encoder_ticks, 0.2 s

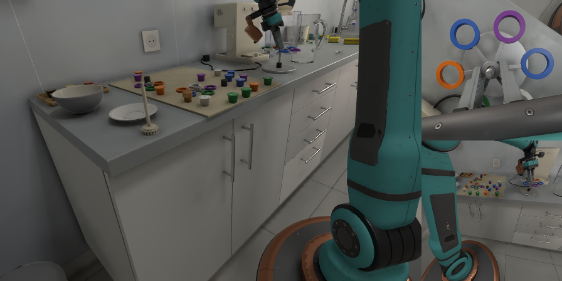R joints 40 11 90 -22 84 -77, 536 -505 954, -30 -25 -92, -65 76 0, 24. Camera 109 511 1085, 55 -69 -47, -79 -61 -3
2500,2167,3069,1793,3007,1174,24

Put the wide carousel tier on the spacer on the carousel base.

2501,2173,3109,1790,2964,1191,20
